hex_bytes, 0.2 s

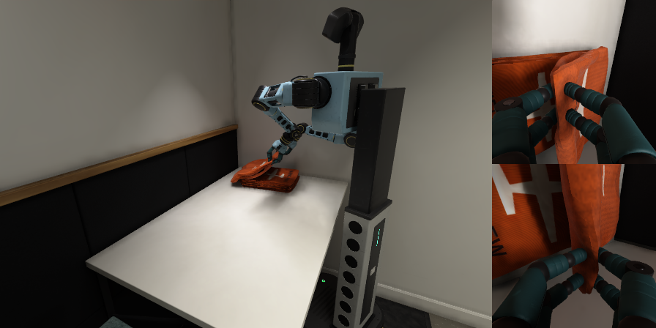R 222 437 1553, -53 80 28, -70 -60 38, 2, tips 17 7 126, 19 25 131, -19 24 130, -19 5 126. L 130 420 1376, -56 80 22, -74 -60 29, 2, tips 19 -5 127, 19 -23 130, -19 -22 130, -19 -4 127. Base. Camera 606, -1 31 95, 100 3 0

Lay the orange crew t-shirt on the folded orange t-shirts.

7EE72A8178307F4811FFF80080080080080080080080080080080080080071581D83880C800FFF800800800800800800800800800800800800800800800
